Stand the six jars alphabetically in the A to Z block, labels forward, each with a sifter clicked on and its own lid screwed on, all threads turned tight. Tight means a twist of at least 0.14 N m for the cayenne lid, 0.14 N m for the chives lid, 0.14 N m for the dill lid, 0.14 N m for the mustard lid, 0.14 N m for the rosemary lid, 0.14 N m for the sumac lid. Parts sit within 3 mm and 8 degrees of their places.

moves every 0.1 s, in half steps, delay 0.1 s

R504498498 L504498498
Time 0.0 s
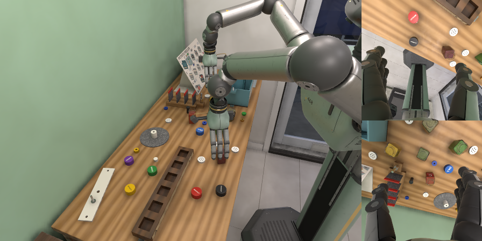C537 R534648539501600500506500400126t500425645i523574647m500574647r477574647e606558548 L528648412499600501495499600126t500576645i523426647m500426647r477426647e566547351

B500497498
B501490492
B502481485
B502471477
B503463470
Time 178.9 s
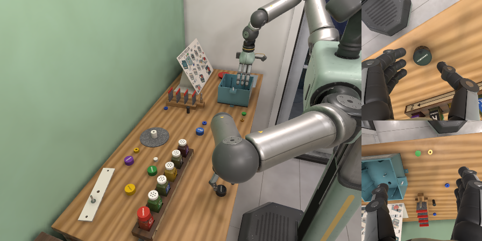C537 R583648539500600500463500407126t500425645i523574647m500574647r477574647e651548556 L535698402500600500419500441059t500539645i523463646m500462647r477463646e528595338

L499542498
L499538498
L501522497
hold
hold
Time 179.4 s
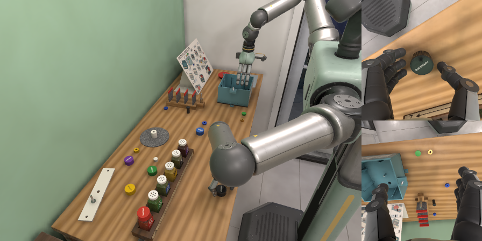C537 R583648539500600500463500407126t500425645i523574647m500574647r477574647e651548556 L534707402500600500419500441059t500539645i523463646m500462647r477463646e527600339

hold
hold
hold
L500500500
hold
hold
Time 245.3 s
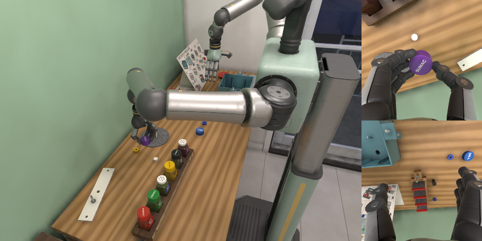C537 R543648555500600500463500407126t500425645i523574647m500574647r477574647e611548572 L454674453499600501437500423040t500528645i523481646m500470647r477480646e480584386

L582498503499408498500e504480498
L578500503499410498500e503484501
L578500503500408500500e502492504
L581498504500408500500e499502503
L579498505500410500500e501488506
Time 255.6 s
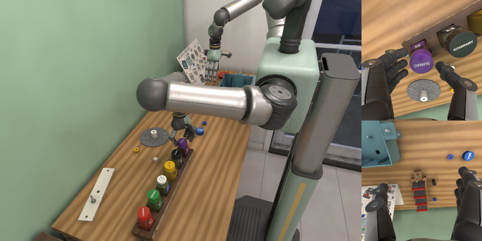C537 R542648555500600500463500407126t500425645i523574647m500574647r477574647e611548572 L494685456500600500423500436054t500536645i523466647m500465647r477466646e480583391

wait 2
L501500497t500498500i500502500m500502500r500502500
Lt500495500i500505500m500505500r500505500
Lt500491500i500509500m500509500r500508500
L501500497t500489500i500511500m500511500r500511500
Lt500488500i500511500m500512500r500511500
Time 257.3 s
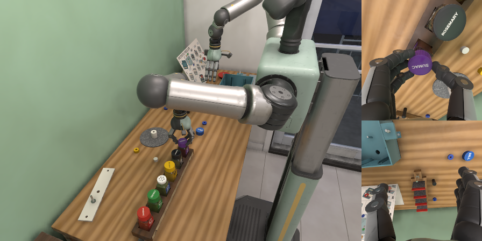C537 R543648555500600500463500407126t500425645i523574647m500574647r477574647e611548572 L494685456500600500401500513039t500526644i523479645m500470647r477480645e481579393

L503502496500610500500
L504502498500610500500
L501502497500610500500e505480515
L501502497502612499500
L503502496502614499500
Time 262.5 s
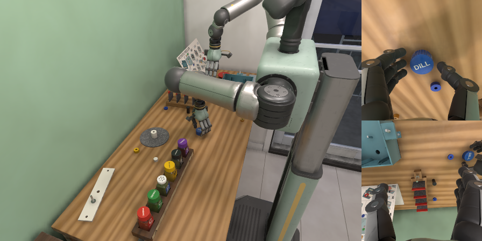C537 R543648555500600500463500407126t500425645i523574647m500574647r477574647e610547572 L518707503500600500438500579058t500539645i523463647m500463647r477464646e495599443

Lt500495500i500505500m500505500r500505500
Lt500491500i500509500m500508500r500508500
Lt500489500i500511500m500511500r500511500
Lt500488500i500512500m500512500r500511500
Lt500489500i500511500m500511500r500511500
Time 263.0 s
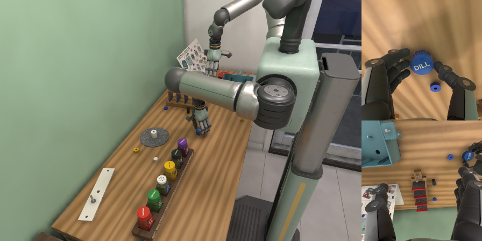C537 R543648555500600500463500407126t500425645i523574647m500574647r477574647e610547572 L518707503500600500438500579042t500530645i523474647m500471647r477474646e495599443

Lt500497499i500499500m500502499r500499500
L501498497t500493498i500499499m500505498r500498500
L500496496500498500500t500489496i500500499m500508497r500499499
L495482487500486500500
L491464473501472502500t500488497i500505499m500513497r500505499
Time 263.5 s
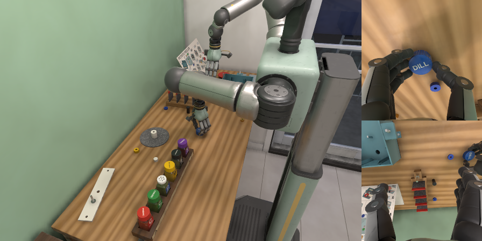C537 R543648555500600500463500407126t500425645i523574647m500574647r477574647e610547572 L517706503500600500437500577041t500527645i523477646m500469647r477476646e495599443

L480434447501446502500m500515497e469464446
L469406426500422500500m500516497e461436423
L464388415500408500500t500489497r500504499e465416408
L464386411500402500500e477404402
L465402408500400500500e488404401
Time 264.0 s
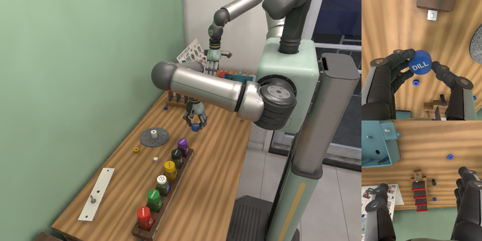C537 R542648555500600500463500407126t500425645i523574647m500574647r477574647e611548572 L509681483499600501401499513040t500527645i523480646m500469647r477478646e485580420

L465428408497400499500e491436402
L463458409497400499500e488474401
L463484409499402498500e494482404
L462496407500398500500e498488407
L463498409498400501500e499504409
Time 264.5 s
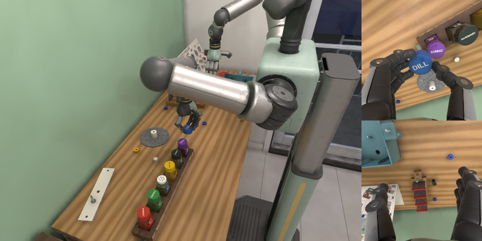C537 R542648555500600500463500407126t500425645i523574647m500574647r477574647e611547572 L498670459500600501431500427040t500527645i523480646m500469647r477478645e483570393

L463498409497398499500e501514405
L464498411500400500500e509518406
L463500409498402501500e518500411
L463500409498402501500e525494416
L464498411498400501500e527506410
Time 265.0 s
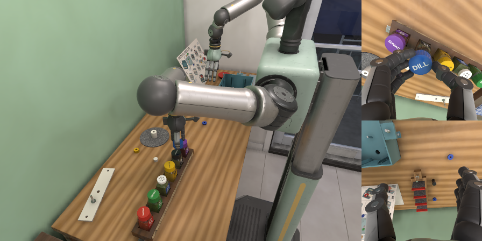C537 R542648555500600500463500407126t500425645i523574647m500574647r477574647e611548572 L488670434500600500520500402040t500527645i523480646m500469647r477478645e487571366

L464498411498402501500e529516411
L463498409498400501500e533524414
L464500411498400501500e535526422
L467508416498406501500e533528432
L470516423499414503500e532528444
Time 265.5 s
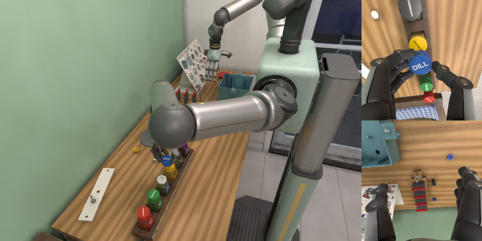C537 R542648555500600500463500407126t500425645i523574647m500574647r477574647e611548572 L477671410501600500591500458040t500527645i523480646m500469647r477478645e496578343

L478524444499436503500
L487528466498460501500
L495518485500482500500
L501504497500496500500
hold
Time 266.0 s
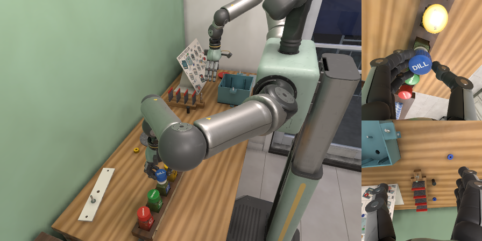C537 R542648555500600500463500407126t500425645i523574647m500574647r477574647e611548572 L473677401500600500600500491040t500527645i523480646m500469647r477478645e500583337

hold
L502498499
hold
L502502499
L501504502
L501506502
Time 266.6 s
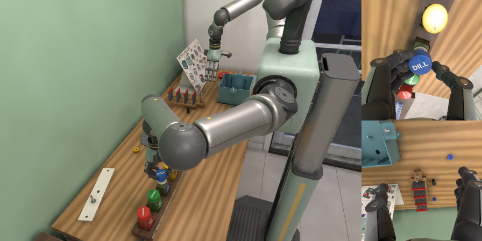C537 R542648555500600500463500407126t500425645i523574647m500574647r477574647e611548572 L474677401500600500600500491040t500527645i523480646m500469647r477478645e499583337

L500508500
L500508500
L500506500501500502500
L503508501
L503508501
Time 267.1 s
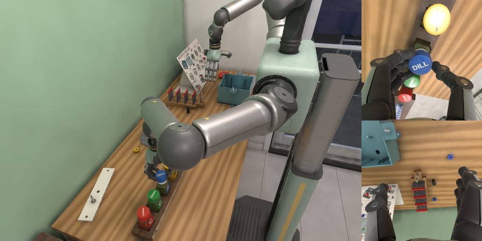C537 R542648555500600500463500407126t500425645i523574647m500574647r477574647e611548572 L473679401500600500600500491040t500527645i523480646m500469647r477478645e499584338

L502510499
L502510499
L502510499
L502508499i500501500m500516496r500502500
L502508499
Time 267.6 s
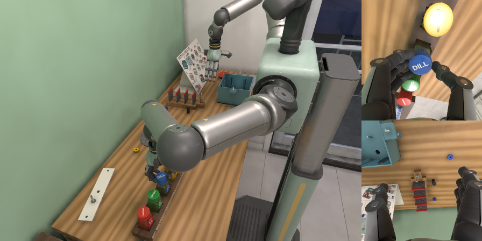C537 R542648555500600500463500407126t500425645i523574647m500574647r477574647e611548572 L473682401500600500600500491040t500527645i523480646m500469647r477478645e498585338

L502510499
L503510501
L503508501
L502498499
hold
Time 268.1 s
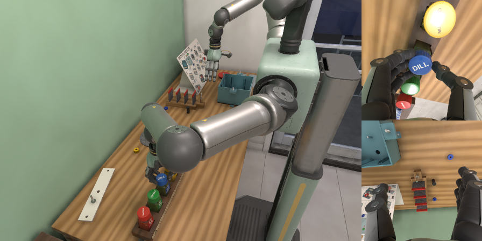C537 R543648555500600500463500407126t500425645i523574647m500574647r477574647e611548572 L473684402499600500600501491040t500527645i523480646m500470647r477478646e498586338

hold
hold
hold
hold
L502500499500518500500
L502502499500542500500
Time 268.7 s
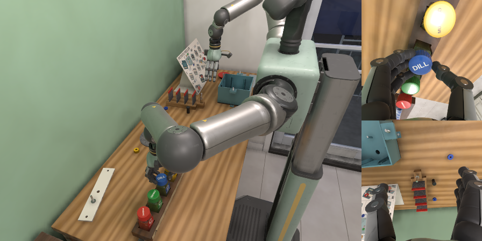C537 R543648555500600500463500407126t500425645i523574647m500574647r477574647e611548572 L473684402500600500599500490040t500527645i523480646m500470647r477479646e498586338

L502502499500570500500
L502504499500594500500e497494504
L501504497502608499500
L499502498502612499500
L500504500500610500500e496492509
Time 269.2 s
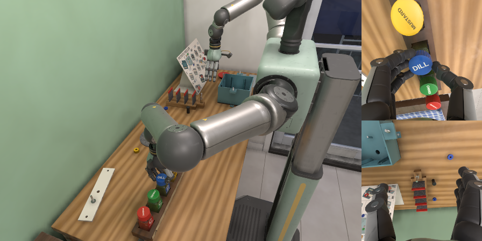C537 R543648555500600500463500407126t500425645i523574647m500574647r477574647e611548572 L473684401499600501570501429040t500527645i523480646m500470647r477479646e498585338

L500504500500610500500
L500502500500612500500
L500502500499610498500e495492507
L500504500499610498500
L500504500500612500500
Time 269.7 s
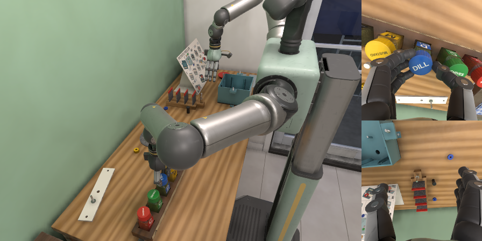C537 R542648555500600500463500407126t500425645i523574647m500574647r477574647e611548572 L473684401500600500465500407040t500527645i523480646m500470647r477479646e498583339

L501502502502612499500
L501502502502610499500
L501504502500612500500
L503504501500612500500
L503502501500610500500
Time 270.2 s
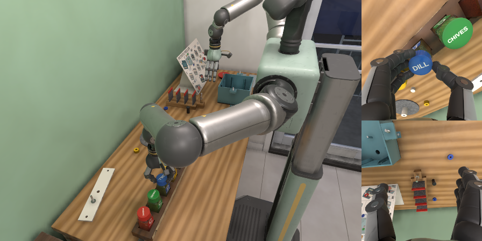C537 R542648555500600500463500407126t500425645i523574647m500574647r477574647e611548572 L472685401500600500401500484040t500527645i523480646m500470647r477479646e497583340

L503502501502610499500
L503504501502612499500e498506501
L504504500500612500500
L504502500500610500500
L504502500500610500500
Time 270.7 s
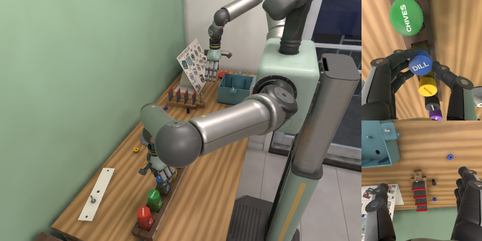C537 R543648555500600500463500407126t500425645i523574647m500574647r477574647e611548572 L472685402500600500429500570040t500527645i523480646m500470647r477479646e497583340

L504504500500610500500
L504502500502612499500
L504502500502612499500
L504504498500610500500
L504502498500610500500
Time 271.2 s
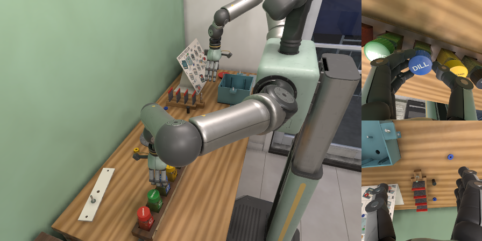C537 R543648555500600500463500407126t500425645i523574647m500574647r477574647e611548572 L473685402500600500534500594040t500527645i523480646m500470647r477479646e497583340

L504502498500606500500
L504502498502582499500
L501502497502554499500
L501502497500528500500
L502502499
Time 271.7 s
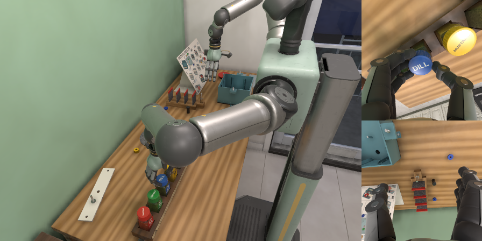C537 R543648555500600500463500407126t500425645i523574647m500574647r477574647e611548572 L473685402500600500589500546040t500527645i523480646m500470647r477479646e498583340

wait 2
L502504499t500494499m500508499r500501500
Lt500499500i500500501m500501500r500500501
Lt500501500i500499500m500499500r500499500
Lr500499500
Lt500501500i500498500m500499500r500498500
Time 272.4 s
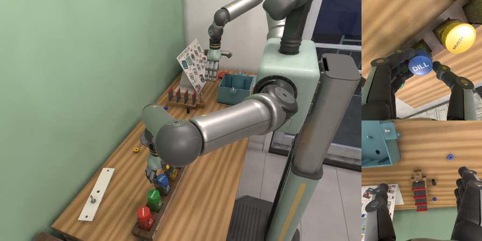C537 R543648555500600500463500407126t500425645i523574647m500574647r477574647e611548572 L473686402499600500589500545043t500529645i523479646m500468647r477478646e497583340

L502496499t500501500i500498500m500499500r500498500
L502486499t500505500i500494500m500495500r500494500
L502478499500498500500t500509500i500488500m500493500r500489500
L502480499500482500500t500509500m500495500
L502484499500460500500t500504500m500498500
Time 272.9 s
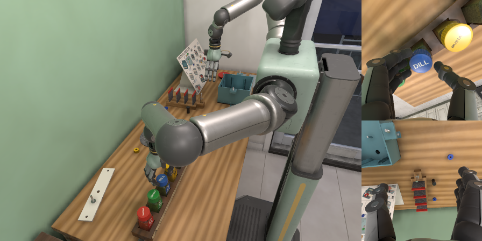C537 R542648555500600500463500407126t500425645i523574647m500574647r477574647e611548572 L473682402500600500587500550055t500535645i523470646m500463647r477469646e498582339

L500490500500430500500i500496500m500501500e499494503
L500498500500406500500m500502500
L500500500500394500500m500503500
L502500499498392501500
L502498499498390501500e496502502
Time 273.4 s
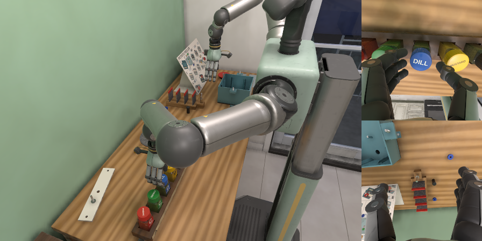C537 R542648555500600500463500407126t500425645i523574647m500574647r477574647e611548572 L473681402500600500528500596055t500537645i523466646m500464647r477466646e498583339

L500498500500390500500
L500498500501388502500r500499501
L502500499498390501500
L502498499498390501500e496504504
L502498499500390500500
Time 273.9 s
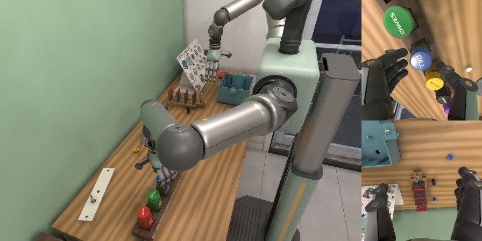C537 R542648555500600500463500407126t500425645i523574647m500574647r477574647e611548572 L472681402500600500424500565054t500537645i523466646m500465647r477465647e498585339

L502498499500388500500e500500500
L503500496498390501500
L501498497498388501500
L504498498500388500500
L502498499501390502500e500502500
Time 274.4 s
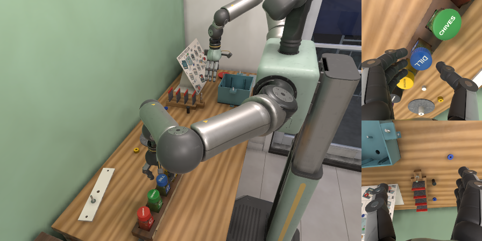C537 R542648555500600500463500407126t500425645i523574647m500574647r477574647e611548572 L472681401500600500406500466054t500537645i523466646m500465647r477465647e498587338

L504500498498390501500
L504504498500390500500
L504508498500396500500
L502512499500418500500e496506504
L503514501500446500500e495502507
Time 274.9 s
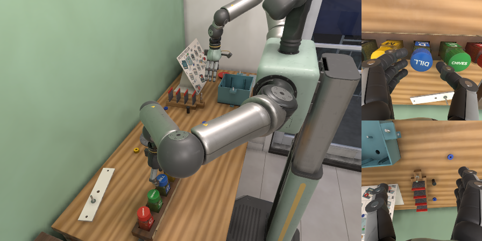C537 R542648555500600500463500407126t500425645i523574647m500574647r477574647e611548572 L473683401500600500473500404054t500537645i523466646m500465647r477465647e498588337

L503510501500474500500
hold
hold
hold
hold
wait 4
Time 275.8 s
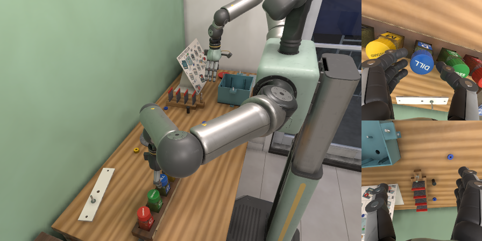C537 R542648555500600500463500407126t500425645i523574647m500574647r477574647e611548572 L473685401500600500484500401054t500537645i523466646m500465647r477465647e498589338

L501500502t500497500i500503501m500504500r500504500
Lt500493500i500506501m500507500r500508500
L502500499t500490500i500510500m500510499r500510499
Lt500488500i500511500m500512500r500512500
Lt500501500i500507500m500507500r500506500
Lt500502500i500505500m500500499r500505500
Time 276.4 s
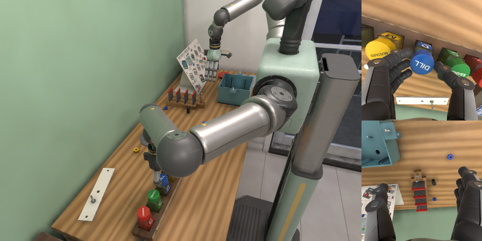C537 R542648555500600500463500407126t500425645i523574647m500574647r477574647e611548572 L473685402500600500484500401042t500531646i523477647m500472648r477477647e498589338

Lt500496499i500501500m500503499r500501500
L502500499498502501500t500487498i500503499m500505499r500504499
L502502499500518500500t500482495i500505498m500508498r500506498
L502502499500540500500t500482495i500506498m500511498r500507498
L502502499500570500500i500506498m500513497
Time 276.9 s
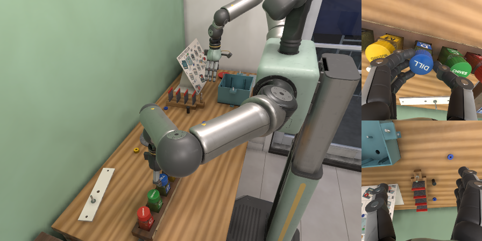C537 R542648555500600500463500407126t500425645i523574647m500574647r477574647e611548572 L473685401500600500470500405040t500528645i523479646m500470647r477481646e498589338

L502504499500596500500m500515497e496494506
L502504499500608500500
L502502499500612500500
L502502499500614500500e496492506
L502502499500616500500
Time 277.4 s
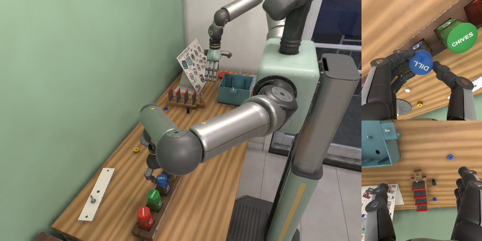C537 R542648555500600500463500407126t500425645i523574647m500574647r477574647e611548571 L472685402500600500404500473040t500528645i523480646m500470647r477482646e498587339

L502502499500614500500
L500502500500612500500e495492507
L500502500500612500500
L500502500500614500500
L500502500502612499500e498492505
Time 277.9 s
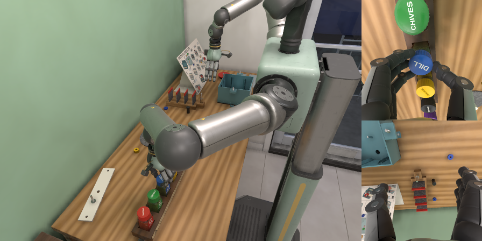C537 R543648555500600500463500407126t500425645i523574647m500574647r477574647e610547572 L473686402500600499429501571040t500528645i523480646m500470647r477482646e497586340

L500502500503614501500
L500502500503614501500
L502502499500612500500e496492506
L502502499500610500500
L500502500502606499500
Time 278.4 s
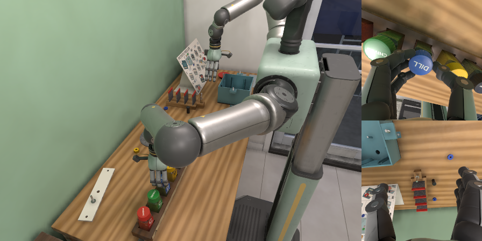C537 R543648555500600500463500407126t500425645i523574647m500574647r477574647e611548572 L473686402500600499518501598040t500528645i523480646m500470647r477482646e497584340

L500502500502582499500e499494503
L500502500503556501500
L498500501503530501500i500506499r500499500
hold
Li500509498r500497501
